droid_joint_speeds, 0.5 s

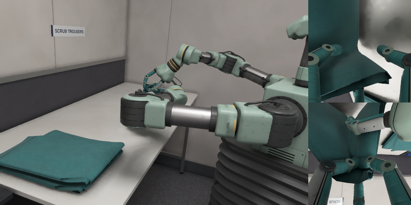R joints 103 12 -86 89 93 -82 16, 619 85 1034, 58 34 -74, -12 93 34, 0, tips 0 -7 142, 4 1 140, -12 5 144. L joints 88 36 -94 119 59 -86 136, 602 95 908, 77 -17 -61, -63 -37 -68, 72, tips 0 44 146, 38 -22 147, -38 -22 147. Torso joints 265. Base. Camera -71 840 1299, 62 -73 -31, -74 -67 8

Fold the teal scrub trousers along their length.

[0.00, 0.00, 0.00, 0.00, 0.00, 0.00, 0.00, 0.81, 0.000, 0.000, 0.000, 0.000, 0.000, 0.000, 0.000, 0.000, 0.000, 0.00, 0.00, 0.00, 0.00, 0.00, 0.00, 0.00, 0.49, 0.000, 0.000, 0.000, 0.000, 0.000, 0.000, 0.000, 0.000, 0.000, 0.000, 0.000, 0.000, 0.000]
